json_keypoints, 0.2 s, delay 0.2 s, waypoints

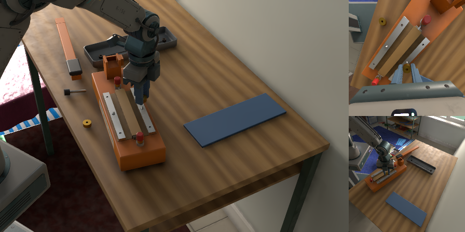R 452 -224 112, 0 0 -100, 100 9 0, 21. Base. Camera -327 -757 909, 64 36 -68, 52 -86 4
{"arm": {"points": [451.2, -223.9, 231.7, 431.1, -225.8, 111.6, 472.1, -222.1, 111.7]}, "base": [0.0, 0.0, 0.000]}

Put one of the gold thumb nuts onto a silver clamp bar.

{"arm": {"points": [451.1, -223.5, 218.5, 440.8, -224.5, 98.6, 461.2, -222.5, 98.5]}, "base": [-0.1, -0.1, -0.001]}
